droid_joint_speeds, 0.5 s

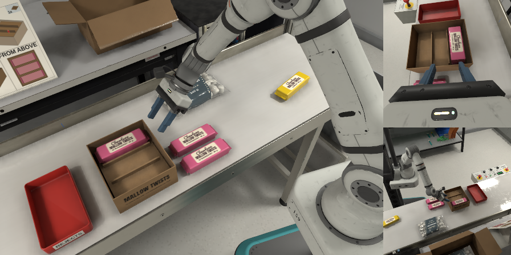R joints 62 35 108 -116 -48 -127, 449 -410 135, 66 19 -73, 27 -96 -1, 57. Torso joints 484. Base. Camera 485 198 784, -15 -64 -75, -96 28 -5

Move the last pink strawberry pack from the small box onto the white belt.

[-0.32, 0.20, -0.49, -0.44, 0.12, 0.73, 0.48, 0.000, 0.000, 0.000, 0.000]
